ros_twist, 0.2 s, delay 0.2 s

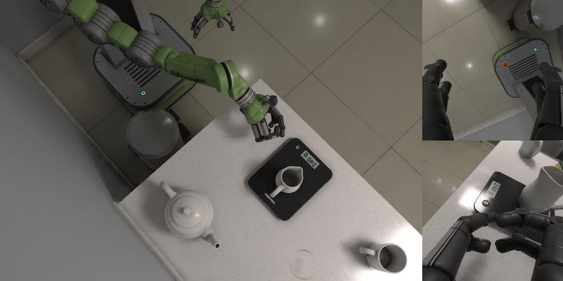R 837 14 983, 84 15 -53, 35 -89 30, 0, tips 0 0 147, 18 11 108, -18 11 109, -18 -11 109. L 345 183 779, 3 -10 -99, -47 -88 8, 126, tips 18 74 147, 18 -74 147, -18 -74 147, -18 74 147. Camera 948 -335 2144, -20 15 -97, 67 74 -2

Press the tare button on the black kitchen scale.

right_twist: {linear: {x: 0.081, y: 0.033, z: -0.089}, angular: {x: 0.00, y: 0.00, z: 0.00}}
right_gripper: {position: 0.000}
right_thumb: {thumb_x: 0.000, thumb_y: 0.000, thumb_z: 0.000}
right_index: {index_x: 0.000, index_y: 0.000, index_z: 0.000}
right_middle: {middle_x: 0.000, middle_y: 0.000, middle_z: 0.000}
right_ring: {ring_x: 0.000, ring_y: 0.000, ring_z: 0.000}
left_twist: {linear: {x: 0.000, y: 0.000, z: 0.000}, angular: {x: 0.00, y: 0.00, z: 0.00}}
left_gripper: {position: 0.126}
left_thumb: {thumb_x: 0.000, thumb_y: 0.000, thumb_z: 0.000}
left_index: {index_x: 0.000, index_y: 0.000, index_z: 0.000}
left_middle: {middle_x: 0.000, middle_y: 0.000, middle_z: 0.000}
left_ring: {ring_x: 0.000, ring_y: 0.000, ring_z: 0.000}
